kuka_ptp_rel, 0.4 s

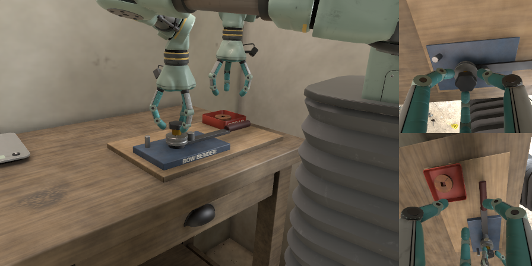R joints 96 33 -95 88 -119 106 69, 555 -176 147, 1 1 -100, -68 74 0, 74, tips 0 -45 146, 39 23 147, -39 23 147. L joints 96 20 -105 87 -111 92 -35, 535 75 95, -1 0 -100, 28 -96 0, 49, tips 0 33 146, 28 -16 146, -28 -17 146. Torso joints 417. Base. Camera -10 635 331, 61 -73 -32, -76 -65 3

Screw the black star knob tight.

R: PTP_REL {A1 0.07, A2 -0.01, A3 0.00, A4 -0.02, A5 0.03, A6 0.06, A7 -0.03}
R: GRIP(73.3)
L: PTP_REL {A1 -3.24, A2 0.88, A3 5.35, A4 0.27, A5 -5.37, A6 4.97, A7 43.44}
L: GRIP(49.4)
